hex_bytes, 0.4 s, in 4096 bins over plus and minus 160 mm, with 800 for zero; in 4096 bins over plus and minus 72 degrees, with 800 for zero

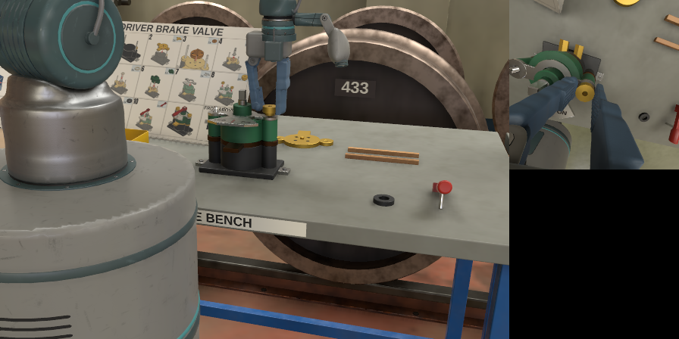R 47 263 1116, 1 100 1, 96 0 -26, 28. Camera 1251, 0 33 94, 100 -1 0

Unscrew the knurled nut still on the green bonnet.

8817C0800807802314D22
